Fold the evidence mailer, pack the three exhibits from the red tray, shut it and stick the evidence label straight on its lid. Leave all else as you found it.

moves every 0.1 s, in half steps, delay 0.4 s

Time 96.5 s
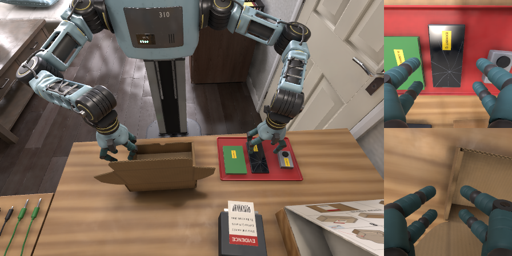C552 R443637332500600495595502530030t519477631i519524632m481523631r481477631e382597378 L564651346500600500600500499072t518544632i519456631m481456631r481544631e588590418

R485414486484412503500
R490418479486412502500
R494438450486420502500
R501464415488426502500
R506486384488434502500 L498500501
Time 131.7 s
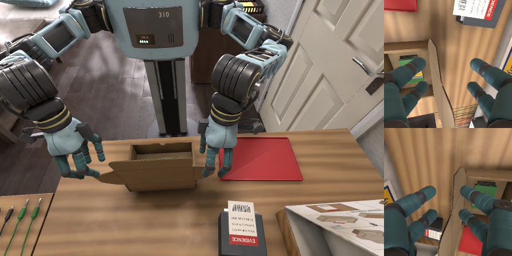C552 R438609306515597480495521598030t519477631i519523632m481523631r481477631e385580374 L512609309487597479505479402056t518536630i519464631m481464631r481536631e558578384

hold
hold
R501536502502490480500t500505500i500494500m500495500r500505500 L497528508498494501500t500495500i500505500m500505500r500495500
R501572502503480461500 L492556515500490503500
R500594503506476442500t500505500i500494500m500495500r500505500 L489576518500490503500i500505500m500505500e516532510
R498590507505480438500t500505500i500494500m500495500r500506500 L489576515t500495500i500505500m500505500r500495500
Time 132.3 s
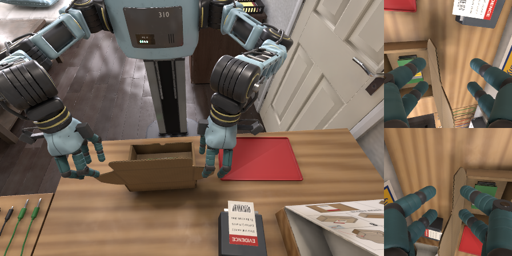C552 R438609306515597480495520598030t519477631i519523632m481523631r481477631e385580374 L512609309487597479506479402056t518536630i519464631m481464631r481536631e557578384

R498572510504486444500t500505500i500494500m500495500r500505500 L489566512i500505500m500505500r500495500
R498554510504492455500t500505500i500494500m500495500r500505500 L493550511t500496500i500505500m500505500r500495500
R499532508502496472500t500505500i500494500m500495500r500506500 L497532508t500496500i500505500m500505500r500495500
R501518507t500505500i500494500m500495500r500505500 L500516506t500496500i500505500m500505500r500495500
R501508504t500505500i500494499m500495500r500506500 Lt500496500i500505500m500505500r500495500
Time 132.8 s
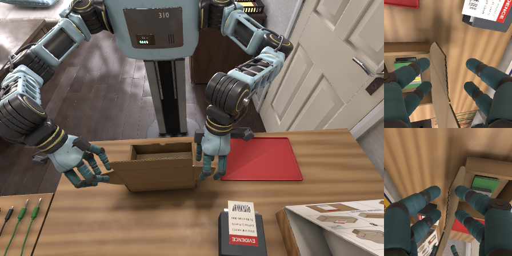C552 R439623306545588487489520597016t519484631i519516632m481517631r481483631e379591378 L510621311487597478511479403044t518530631i519470631m481470631r481530631e560582385

Rt500505500i500500499m500495500r500500499 Lt500496500i500505500m500505500r500495500
Rt500505500m500495500r500500499 L500500503t500496500i500505500m500505500r500495500
Rt500499500m500495500 Lt500496500i500505500m500505500r500495500
Rt500503498i500491497m500494497r500509497 Lt500496500i500505500m500505500r500496500
Rt500508496i500482493m500489494r500517494 Lt500496500i500505500m500505500r500496500
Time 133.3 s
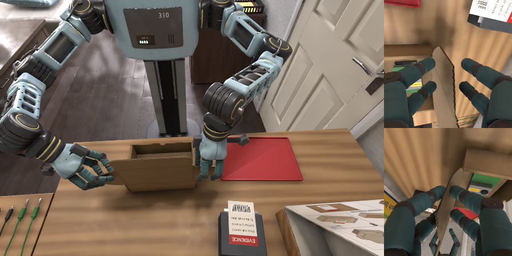C552 R439629307559580490489521597002t519491631i519509632m481510631r481488632e375598382 L510627312487597478511479403031t518524631i519477631m481477631r481523631e561585386

Rt500513493i500479490m500484490r500522490 Lt500496500i500505500m500505500r500496500
Rt500512494 Lt500496500i500505500m500505500r500496500
Rr500519491 Lt500496500i500505500m500505500r500496500
Lt500496500i500505500m500505500r500496500
Lt500496500i500505500m500505500r500496500
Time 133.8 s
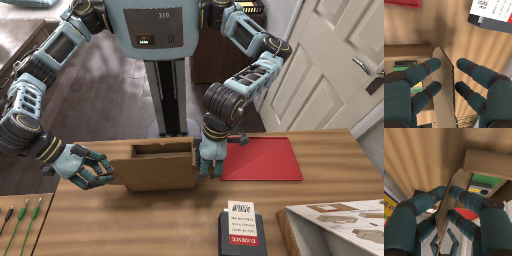C552 R440629307559580490489520597000t519493631i519508631m481505630r481490631e375599382 L510627312487597478511479403018t518518631i519484631m481483631r481517631e561586386

R500498503499502498500 L500498503500498500500t500496500i500505500m500501500r500496500
R499498508499514496500 L499498508500486503500t500496501i500505500m500499500r500496500
R500496518499532493500 L499498517500470506500t500496501i500505500r500496501
R501496536500558487500 L495498531499444511500t500501500i500500499r500496500
R502498551501582483500e421512570 L491498542499424517500t500497498i500505497m500506498r500496498
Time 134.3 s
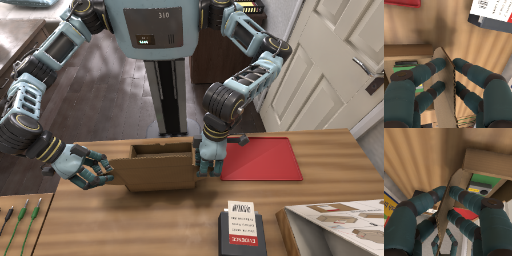C552 R439629307559580490489520597000t519494630i519508631m481505630r481491631e375599382 L510627312487597478511479403005t518512631i519490631m481489631r481512631e561586386

R509500563500598479500 L484500553498408520500t500491495i500512494m500514494r500490494
R516504568500604476500i500483492m500483491r500516491 L481502555500400521500t500486494i500518491m500520491r500484491
R524508569501606473500 L477506554500398521500t500486494m500519491
R532512565499608472500i500485493m500482490 L472510550500398524500
R538516557494608468500 L469514547491398526500
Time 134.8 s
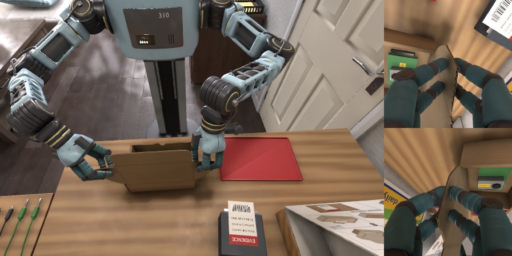C552 R439629312556577469525520595000t519493631i519507630m481507630r481493631e366601389 L509627316489596473543480412001t518511631i519494630m481489631r481506630e564587388

R540518550484610466500 L468518546484398527500
R541520542474606464500 L467522541474402528500
R537522537469598463500 L467522536468410527500
R526526533463568471500 L473526533463438521500
R513528531460538481500 L483528533461468512500i500517491m500516492r500486493
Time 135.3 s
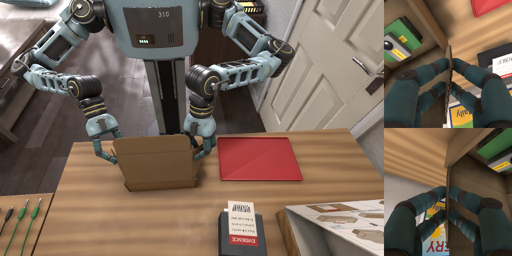C552 R444631324529568433586511550000t519493630i519506630m481506630r481492630e361606398 L504629327497593464593490465000t519509631i519495630m481491631r481505629e567591391

R505532530458514491500 L490532532459490504500
R501534528456504495500 L493534532459498498500
R498534525457500499500 L496536529461502497500
R497534521462496501500 L496534527465504496500e514520522
R497530518466494503500 L497532521468508493500
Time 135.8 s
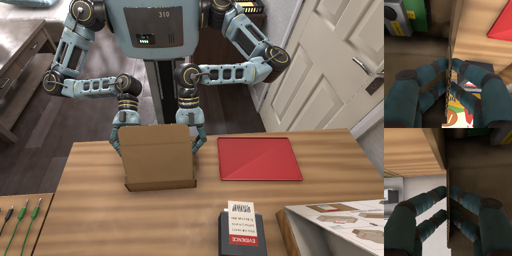C552 R448636331500546411600496499000t519493630i519507630m481506630r481493630e376623399 L500633333505582443599503513000t518509630i519495630m481492630r481506629e566598393

R498526513473492505500i500483491m500483491r500516492 L499528517474510491500
R498518510481494506500 L499520511484508493500
R500510506490496503500
Li500518490r500486493
hold
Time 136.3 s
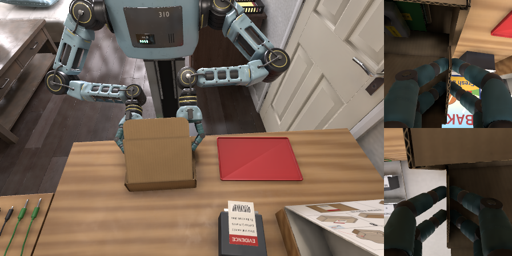C552 R448642335502520402600496501000t519493630i519507630m481506630r481492630e373627406 L500639338506563423599504511000t518508630i519495630m481492630r481506629e570603399

hold
L498502504t500491496i500514493m500512495r500490495
L498502507t500497499i500505498m500504499r500496499
L498504507500502497500t500501500i500499500m500499500r500501500
L499506508499504496500t500503500i500497500m500497500r500503500
L499506508495504494500t500505500i500495500m500495500r500505500
L502502512495508491500t500506500i500490500m500493500r500507500
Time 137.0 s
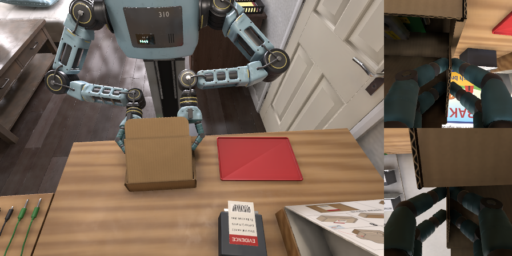C552 R448643336504514401600497504000t519493630i519507630m481506630r481492630e372627408 L500640339505558419600503509000t518509631i519495630m481492630r481506629e571604400

L504480520506518476500i500492500m500495500r500507501
L509456532520532459500t500502500r500505501
L514432541534548442500
L519420544542560432500
L519410547544572428500
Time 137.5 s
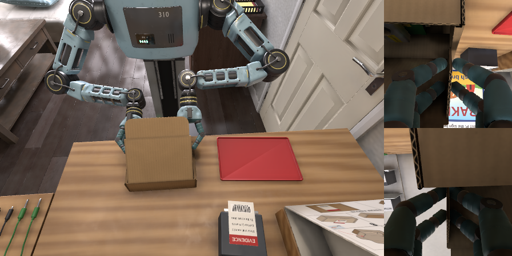C552 R448643336504514401600498504000t519493630i519507630m481506630r481492630e372627408 L499641341505556418600501506008t518514631i519490631m481487631r481511630e572605401

L513404549545578430500
L488402544550582436500
L458404531555582445500
L419418506563582457500
L388436485569578467500
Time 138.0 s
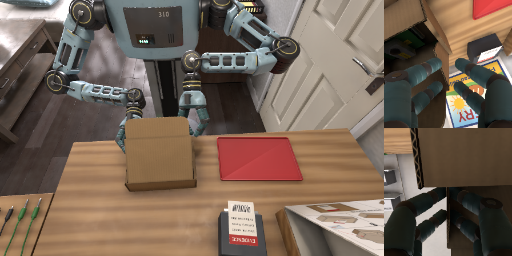C552 R448643336504514401600498504000t519493630i519507630m481506630r481492630e372627408 L502629348503571430589466470016t518516631i519484631m481484631r481516631e576592399

L369460470571574479500
L362482465566566488500e347462428
L373506474551550496500e366470451
L390524488534534500500e389486469
L428538511506518500500e440498485
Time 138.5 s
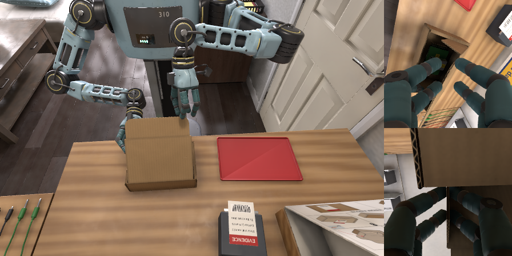C552 R448643336504514401600498503000t519493630i519507630m481506630r481492630e372627408 L493612353502592462540464416016t518516631i519484631m481484631r481516631e565577388

Rt500511495i500482490m500484491 L462544530479508500500e486510496
L488546539451502497500e522504505
L498548538432500497500
L500552534425500498500
L499554527426500497500
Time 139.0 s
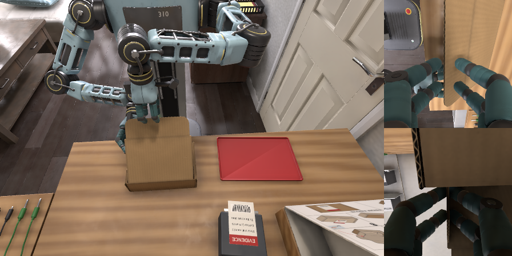C552 R448643336504514401600498504000t519493630i519507630m481506630r481493630e372627408 L468613350501600496506496400016t518516631i519484631m481484631r481516631e538572377

L498556520431500496500r500499500
L500556513436500496500
L500550506446502499500
L501542502457502499500
L502528499473500499500t500499500
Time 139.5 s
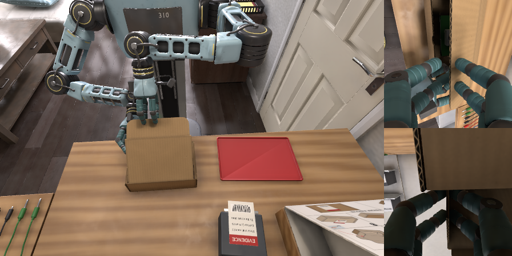C552 R448644336504514401600498504000t519493630i519507630m481507630r481493630e372628408 L466623355503588453505453412016t518516631i519484631m481484631r481517631e541572378

L502512499492500499500r500498500
L501492502511498501500
Rr500515493 L503476503527500501500
L503470503533500501500t500498500
L501474502531500502500r500497499
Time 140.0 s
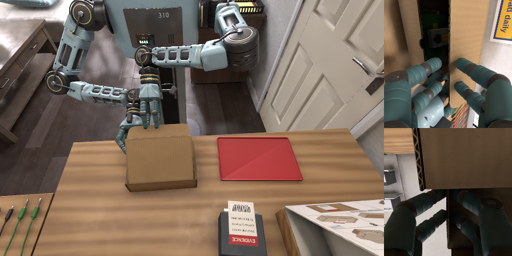C552 R448644335504514401600498504000t519493630i519507630m481507630r481493630e372628407 L466632356504565424504424436017t518517631i519484631m481484631r481517631e534575377

L501482502523500502500
hold
Lt500498499
hold
hold
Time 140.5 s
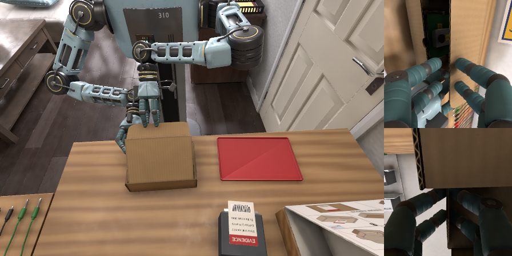C552 R448643335504514401600498504000t519493630i519507630m481507630r481493630e372628407 L466628356504575434504434425016t519517631i519484631m481484631r481517632e538573377

Rt500506497i500490495m500491496r500508496
R501498504t501500500i500499500m500499500r500499500
Rt500498500i500502500m500502500r500498500
Rt500496500i500504500m500504500r500496500
R502498506t499490500i500512500m500511500r500490500
R502498512t500480499i500523500m500522500r500477500 Lr500498500
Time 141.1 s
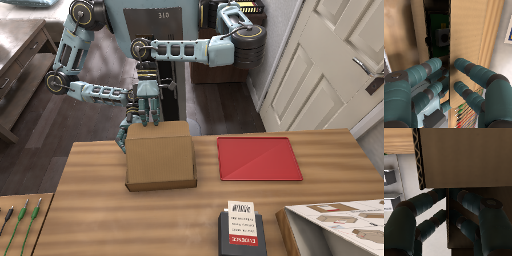C552 R448643335504514401600498504000t519493630i519507630m481507630r481493630e372628408 L466627356503579438504438421015t519516631i519484631m481484631r481516631e539573378

R501494528t500478499i500520500r500481500
R496494545t500487500m500514500r500487500 Lt501500500
R491492555i500506500r500495500e483494517
R480496554500498497500
R449496536508490485500t500501500
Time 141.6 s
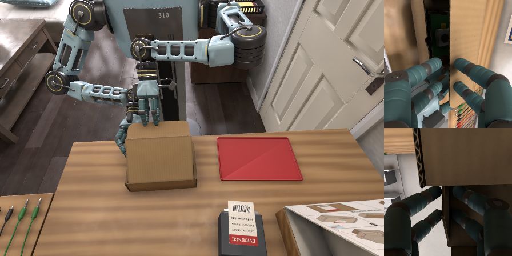C552 R448643336504514401600498504020t519481631i519517631m481517631r481482631e372628408 L466627356503579438504438421015t519515631i519484631m481484631r481516631e539573378

R418498515518480469500 Lt500500501
R402490478538460449500 Lt499500501r500499499
R407480450556444436500
R436474444558446445500
R465472453550460463500 Lt499500500r500499500
